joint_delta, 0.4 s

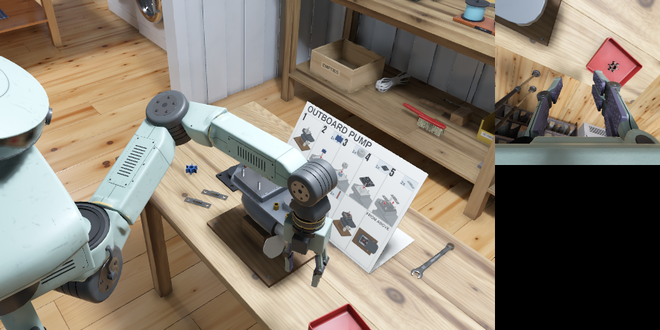R joints -33 110 81 114 69 90 -107, 611 -198 191, 1 -1 -100, 43 -90 1, 52. Torso joints 617. Base. Camera 112 -639 1008, 48 61 -63, 79 -61 0

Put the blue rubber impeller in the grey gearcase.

R303475418587472553618500 B500500500
